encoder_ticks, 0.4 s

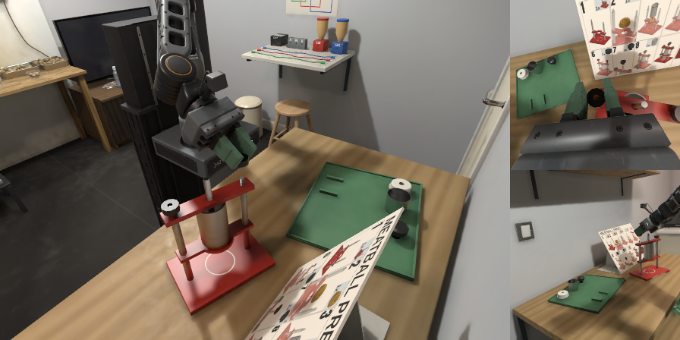R joints 43 10 107 67 37 90, 509 -281 265, 82 -1 -57, -1 -100 0, 27. Torso joints 476. Base. Camera 811 -605 545, -52 62 -58, 78 62 -4
2541,2160,3267,2814,2469,3070,27,476,0,0,2048

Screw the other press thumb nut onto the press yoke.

2574,2107,3342,2835,2460,3041,0,476,0,0,2048
